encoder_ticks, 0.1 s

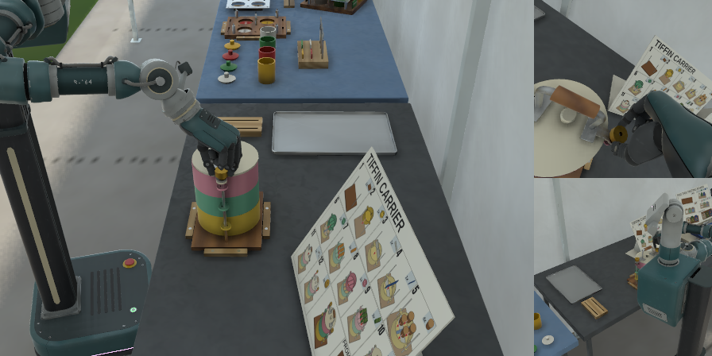R joints 96 110 -103 111 66 -51 34, 383 -535 201, 0 0 -100, 91 -40 0, 11, tips 14 28 125, 16 63 126, 6 45 69, -10 42 61, -21 41 56. Torso joints 771. Base. Camera 250 -1507 867, 18 80 -58, 97 -23 -1
3136,3298,874,3314,2794,1468,2432,11,14,28,125,16,63,126,6,45,69,-10,42,61,-21,41,56,771,0,0,2048

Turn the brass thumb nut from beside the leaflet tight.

3136,3298,874,3315,2793,1466,2433,15,14,24,125,15,68,126,6,45,69,-10,42,61,-22,41,55,771,0,0,2048
